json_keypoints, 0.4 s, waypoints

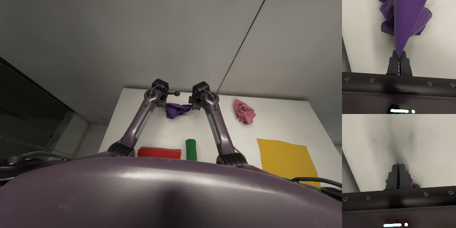R 563 -107 986, 16 0 -99, -99 0 -16, 2. L 561 94 989, 16 0 -99, -99 0 -16, 2. Base. Head 5 60. Camera 123 6 1639, 50 4 -87, 9 -100 0
{"right": {"points": [543.3, -106.6, 1104.8, 573.6, -106.9, 988.2, 551.5, -106.8, 984.6]}, "left": {"points": [541.6, 93.7, 1107.3, 550.1, 94.2, 987.2, 571.7, 94.2, 990.7]}, "base": [0.0, 0.0, 0.000], "head": [0.088, 1.046]}

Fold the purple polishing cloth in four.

{"right": {"points": [515.1, -111.1, 1170.0, 565.0, -111.4, 1060.4, 546.1, -111.3, 1053.6]}, "left": {"points": [514.6, 100.0, 1171.8, 545.5, 100.2, 1055.4, 564.3, 100.2, 1062.1]}, "head": [0.090, 1.045]}
